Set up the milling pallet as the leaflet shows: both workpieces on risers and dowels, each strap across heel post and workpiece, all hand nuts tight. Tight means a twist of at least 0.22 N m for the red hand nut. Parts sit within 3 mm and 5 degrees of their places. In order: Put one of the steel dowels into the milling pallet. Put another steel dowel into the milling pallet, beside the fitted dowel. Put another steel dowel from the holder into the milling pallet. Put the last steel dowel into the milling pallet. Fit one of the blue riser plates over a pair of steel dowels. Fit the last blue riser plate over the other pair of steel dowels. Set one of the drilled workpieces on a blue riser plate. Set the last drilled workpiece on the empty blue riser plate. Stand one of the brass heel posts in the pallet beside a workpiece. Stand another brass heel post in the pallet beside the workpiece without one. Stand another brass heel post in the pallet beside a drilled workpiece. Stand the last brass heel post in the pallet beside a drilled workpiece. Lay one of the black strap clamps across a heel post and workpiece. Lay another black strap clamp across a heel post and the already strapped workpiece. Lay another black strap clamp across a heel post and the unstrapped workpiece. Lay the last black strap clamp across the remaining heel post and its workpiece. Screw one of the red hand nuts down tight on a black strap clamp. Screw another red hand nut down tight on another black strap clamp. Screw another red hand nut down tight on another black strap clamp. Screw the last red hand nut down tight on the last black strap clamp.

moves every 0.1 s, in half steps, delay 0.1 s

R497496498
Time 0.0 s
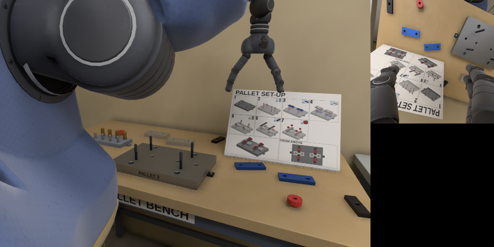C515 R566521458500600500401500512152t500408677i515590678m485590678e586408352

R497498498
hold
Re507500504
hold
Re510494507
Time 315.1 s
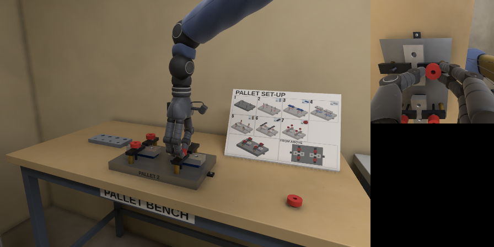C515 R501571429500600500436500423027t500474676i515525677m485523678e567440357

R499496494500598500500
R500496493500598500500e502498497
R499496494500600500500
R497496493500600500500
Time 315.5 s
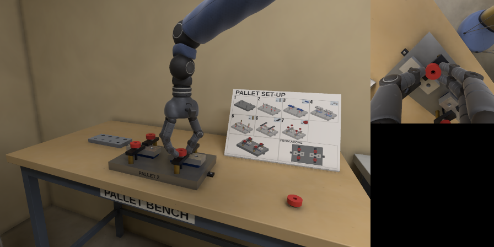C515 R501571429500600500400500494027t500474676i515525677m485523678e567441357

R497496493499598502500
R497496493499598502500e501500496
R496496492498598499500
R494496494498598499500
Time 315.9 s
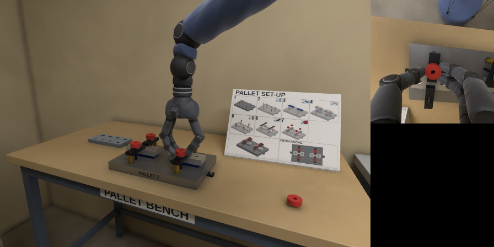C515 R501571428500600500416500554027t500474676i515525678m485523678e567441357

R494496494500598500500
R494496494500598500500e503504492
R494496494500600500500e503498495
R493496496500600500500e503500495
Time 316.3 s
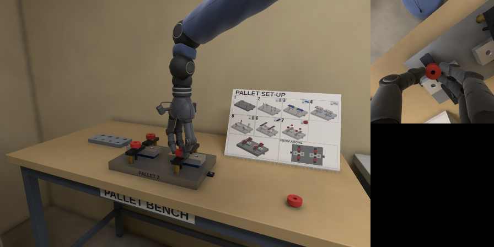C515 R501571428500600500473500596027t500474676i515525678m485523678e567442356

R493496496500598500500e503506492
R492496497500598500500e503504495
R494496498499592502500t500511496i500492497m500491497e502504494
R494496498500562500500t500504499i500497499m500497499
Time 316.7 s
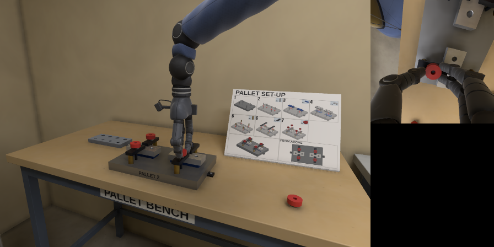C515 R501571428500600499548501588028t500474676i515525677m485524678e568442356

R494496498500530500500t500499500i500501500m500501500
Rt500498500i500502500m500502500
Rt500497500i500503500m500503500
R497496498500500500500t500497500i500503500
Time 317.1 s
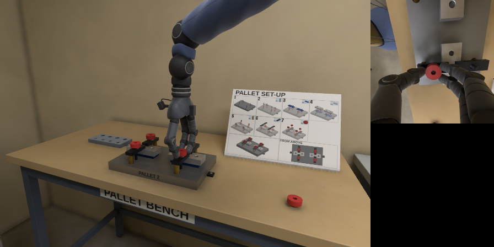C515 R500571428500600500554500584033t500472676i515528678m485527678e567443356

Rm500502500
Ri500501500
R498498499500492500500
R498498499500460500500
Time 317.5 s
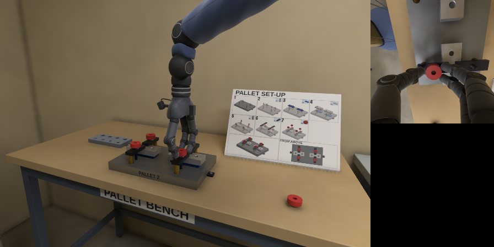C515 R500571428500600499552501585037t500470676i515530678m485529678e567443356

R499496497500424500500t500499500m500501500e502498494
R499496497500404500500m500502500
R498496499502402501500t500499500i500501500e499496494
R499498497500402500500
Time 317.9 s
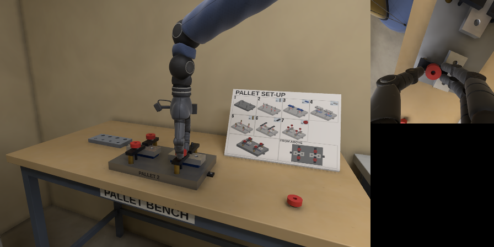C515 R501571428500600499492500600038t500469676i515530678m485530678e568442356

R499498497501402498500t500499500
R498498499501400498500e502498497
R498496499500400500500
R500496500500402500500
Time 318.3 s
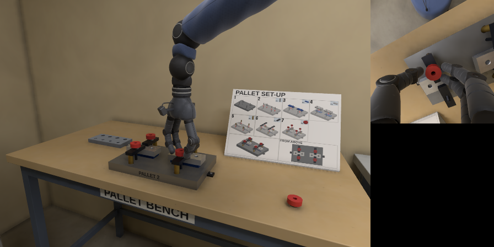C515 R501571428500600500428500569040t500468676i515531678m485530678e567441356

R500498500500402500500e501496498
R497498501500402500500
R497496501501402498500
R498496499501402498500
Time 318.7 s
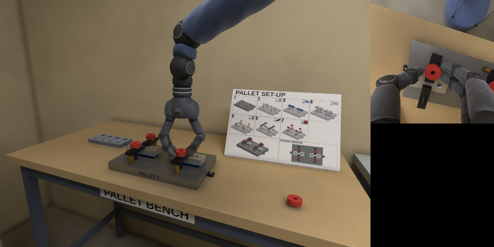C515 R501571428500600500400500504040t500468676i515531678m485530678e567441357

R498496499500400500500e501496498
R496498499500400500500
R496498499501402498500
R496496499501402498500e501500498
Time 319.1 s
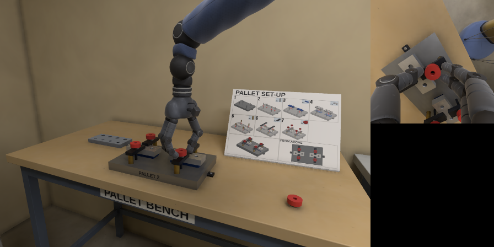C515 R501571428500600500429500430040t500468676i515531678m485530678e567441357

R497496501500402500500
R496496499500402500500e499494497
R497498498500402500500
R496496499500400500500
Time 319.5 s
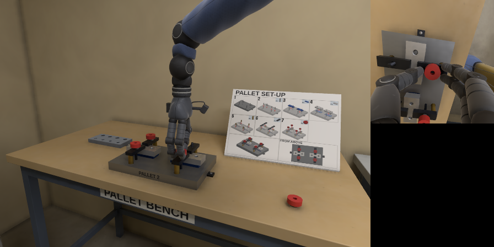C515 R501571428500600500484500401040t500468676i515531678m485530678e567439358

R497498498500400500500e501496496
R496496499500402500500
R496496499501402498500
R495498497501402498500t500501500i500499500m500498500
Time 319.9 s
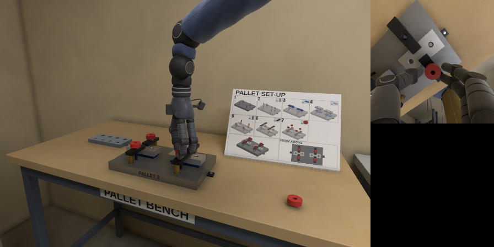C515 R500571429500600500554500416040t500468676i515531678m485530678e567439359

R496498495500402500500t500504500i500496500m500495500e502496489
R496496495500402500500
R497496498500420500500t500504500i500496500m500495500
R497498498500458500500t500504500i500496500m500495500
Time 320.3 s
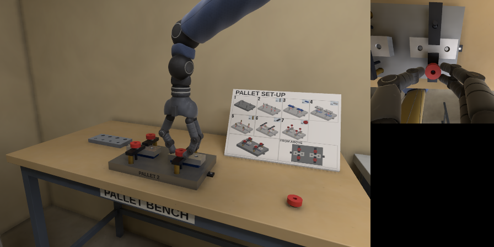C515 R500571428500600500595500468032t500472676i515527678m485526678e567438359

R498496499500488500500t500504500i500501500
Rt500502499i500498499m500498499
Rt500508497i500494498m500494497
R498498499500518500500t500515495i500488497m500488496
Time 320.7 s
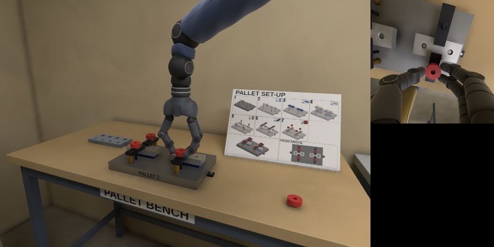C515 R500571428500600500596500472029t500474676i515526677m485524678e567439359

R498496499500554500500t500522492i500483495m500483494e499498494
R498496499500584500500t500521492m500483494
R498496499500596500500t500522491i500484495m500483494
R498496499500598500500e501504491
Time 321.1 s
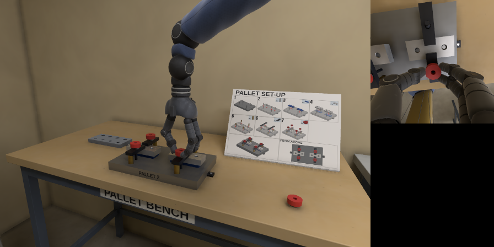C515 R500571428500600500570500429027t500474676i515525677m485523678e567439358

R498496499500596500500
R499496497500596500500m500483494
R499496497500596500500e500504493
R499496497500596500500
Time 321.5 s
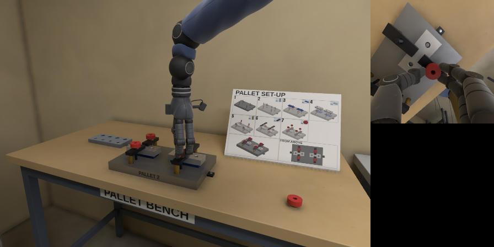C515 R500571429500600500507500400027t500474676i515524677m485523677e567440358

R499496497500596500500
R501496496500598500500e502504494
R501496496500598500500
R499496494500596500500
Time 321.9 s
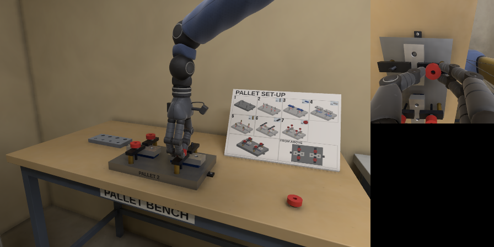C515 R501571429500600500440500420027t500474676i515524677m485523678e567440357

R499496494500596500500e501502496
R499496494498596499500
R499496494500596500500
R497496493500596500500
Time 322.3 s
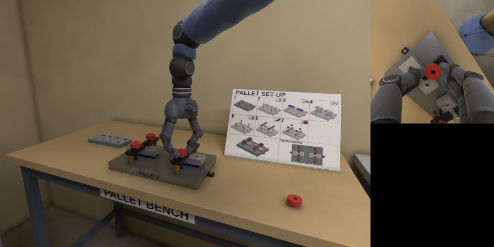C515 R501571429500600500402500478027t500474676i515524677m485523678e567441357

R497496493500596500500e501502496
R497496493499596502500
R497496493499598502500
R496496492500596500500e501502496
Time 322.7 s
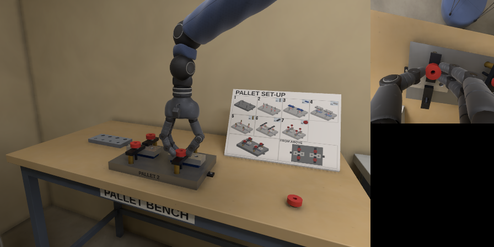C515 R501571428500600500417500555027t500475676i515525677m485523678e568442356

R494496494500580500500
R496496495500558500500
R496496495500544500500
R496496495498542499500
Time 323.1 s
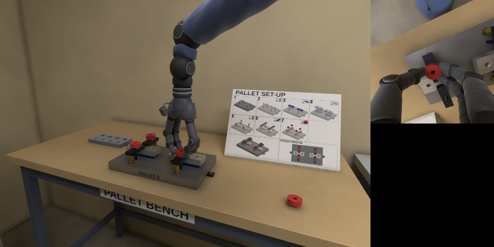C515 R501571428500600500446500584027t500475676i515525677m485524678e568442356

R495496497498542499500
R495496497500540500500
R495496497500532500500
R495496497500524500500
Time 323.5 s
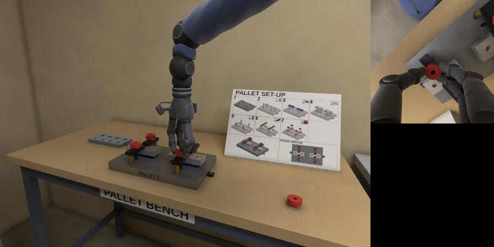C515 R501571428500600500469500595027t500475676i515524677m485524678e568442356

R498496499500498500500
hold
hold
hold
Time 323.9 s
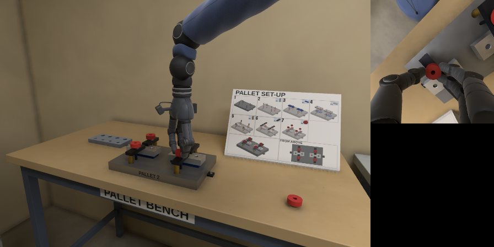C515 R501571428500600500466500594028t500474676i515525677m485524678e568443356

hold
R497498498t500519493i500487496m500484495
Rt500508497i500494498m500493498
Rt500499500i500501500m500501500
R497494498t500498500i500502500m500502500
R498484499t500497500i500503500m500503500
R499472497500498500500t500497500i500504500m500503500
R504452493500490500500t500491500i500509500m500509500
R516442487501478498500i500507500
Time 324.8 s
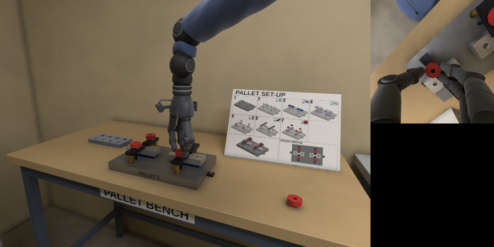C515 R501568428500600500465500594035t500470676i515529678m485528678e568441353

R549450473501460498500
R579470457498446499500
R593490451498438499500
R589504453500434500500t500500501
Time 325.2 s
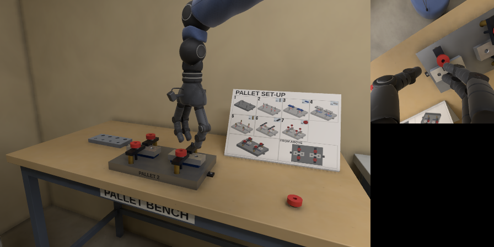C515 R513559421500600500437500578049t500463676i515535678m485535678e570442334

R588512455500432500500
R585514455499432497500
R583514454499432497500
R583514454501432498500
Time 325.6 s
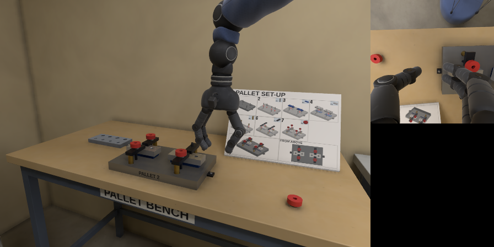C515 R533562412500600500408500539049t500463677i515535678m485535678e570444315

R586514454501432498500e489514423
R586514454501432498500e488516432
R585516455501432498500e489510440
R585516455501432498500e488508449
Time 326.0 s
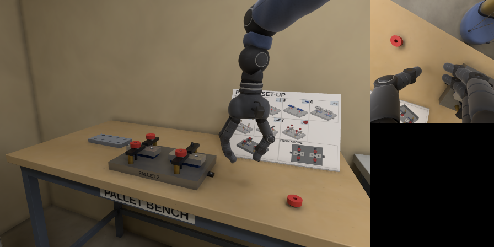C515 R551566402499600500401499490049t500463677i515535678m485535678e568446300

R586516454499432497500
R582516456501430498500
R576522457501428498500
R568526463502430497500
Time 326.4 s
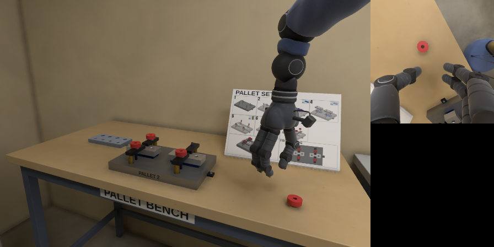C515 R569570393498600500418499442049t500463677i515535678m485535678e566447291

R552530472502438497500e497504491
R534532482501452498500
R514524493501466498500
R503516495499480497500
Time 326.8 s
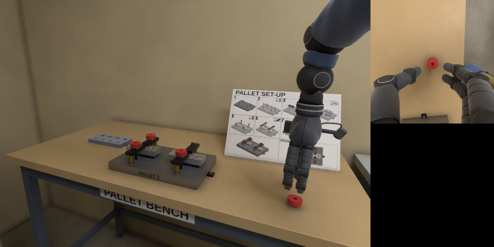C515 R580578387499600500450499413049t500463677i515535678m485535678e566447290

hold
R497498498
hold
hold
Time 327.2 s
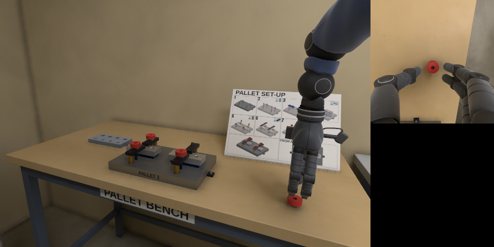C515 R580579387500600500453500412049t500463677i515535678m485535678e566447291

R494514501
R493530503
R493540503
R496540499t500505500i500497501m500496500
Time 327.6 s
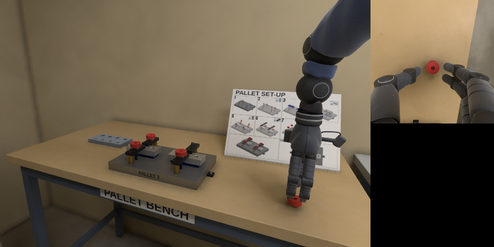C515 R579585388500600499453499412049t500463677i515535678m485535678e567446294

R497528498t500512500i500489501m500489500
R497512498t500503499i500498500m500497500
Rt500503500i500497500m500498500
Rt500501500i500498500m500499500
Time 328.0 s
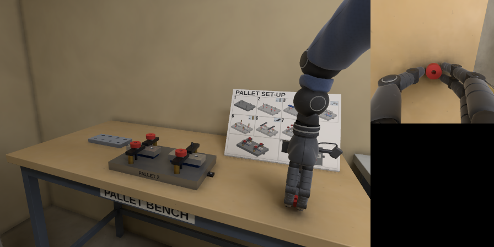C515 R579589388500600499453499412037t500470677i515530678m485529678e567446296

Rt500507499i500494499m500495499
Rt500503500i500496500m500497500
Rt500504500i500494500m500495500
Rt500501500i500498500m500499500
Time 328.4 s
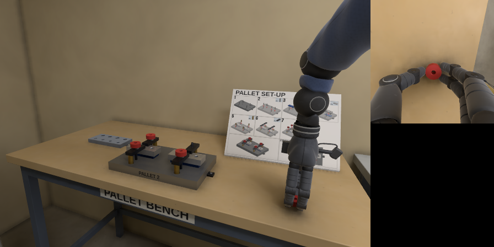C515 R579589388500600500453500412031t500473677i515527678m485527678e567446296

Rt500505498i500496498m500497499
R498498499t500509497i500494498m500495498
Rt500510497i500493498m500494498
Rt500510497i500492498m500493498
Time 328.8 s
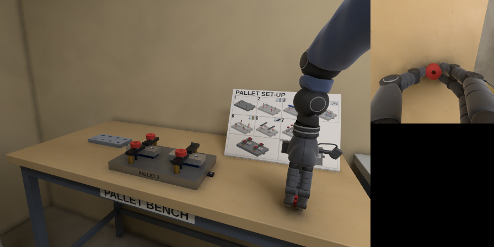C515 R579589388500600500453500412029t500475676i515526678m485526678e567446296

hold
hold
R497490498500490500500
R496480499500480500500e499504494
R489464505500468500500e498504489
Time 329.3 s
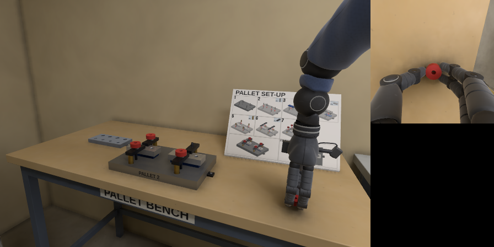C515 R579588388500600500460500409029t500475676i515526678m485526678e567446296

R481448514500458500500
R463440531500450500500
R445440547500442500500
R431450560500438500500
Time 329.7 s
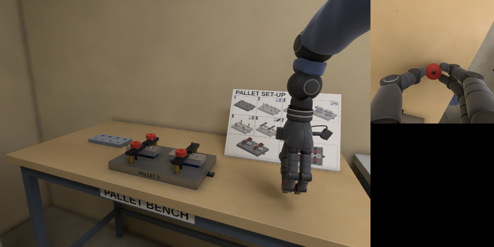C515 R572577394500600500494500400029t500475676i515526678m485526678e567446296

R425460566500438500500
R424470567500440500500
R423474569500440500500
R421476568500440500500
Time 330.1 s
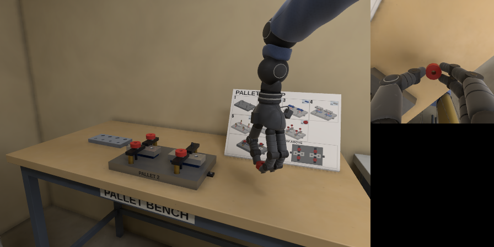C515 R557571409500600500539500408029t500475676i515526678m485526678e569445310

R420476567499438502500
R422476566499438502500
R422476566500440500500e503490589
R421478568500440500500
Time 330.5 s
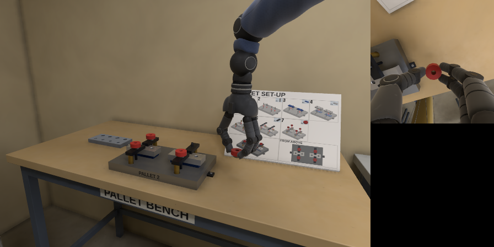C515 R541566424500600500575500434029t500475676i515526678m485526678e571444328

R423478569500440500500e497486594
R421478568502438501500e494488592
R423476569502438501500e491488590
R424480564500440500500e487492592
